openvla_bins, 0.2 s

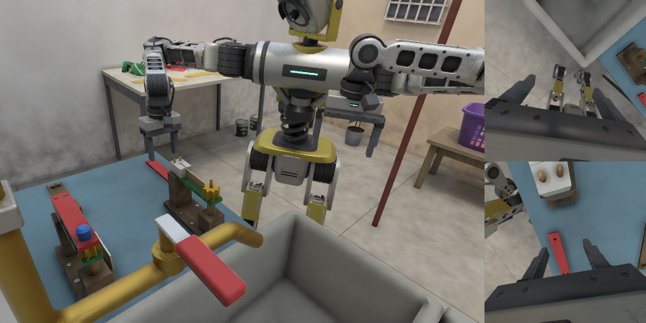R -242 -26 898, -6 87 49, -74 29 -60, 66. L 229 -34 675, -6 87 49, -96 -18 20, 110. Base. Camera 568, 6 -87 -49

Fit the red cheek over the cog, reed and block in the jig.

118 135 166 127 128 128 167 128 128 128 128 128 128 255 128 128 128
